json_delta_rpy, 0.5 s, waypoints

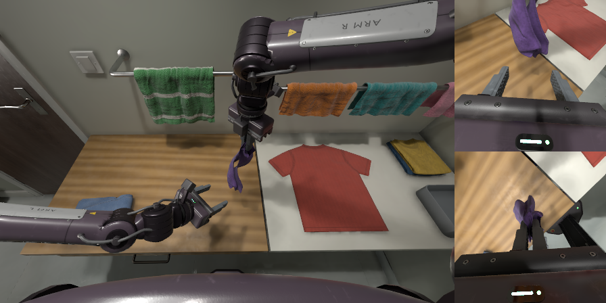R 478 -55 1137, 0 0 -100, -71 -70 0, 6. L 384 41 994, 57 -58 -57, -71 -70 1, 70. Base. Head 0 52. Camera 131 1 1552, 61 0 -79, 0 -100 0

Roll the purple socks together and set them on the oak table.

{"right": {"position": {"x": -0.8, "y": -0.5, "z": 0.2}, "rotation": {"roll": 0.0, "pitch": 0.0, "yaw": -1.8}}, "base": {"forward": 0.1, "left": 0.1, "turn_left": 0.0}, "head": {"pan": 0.0, "tilt": -0.1}}
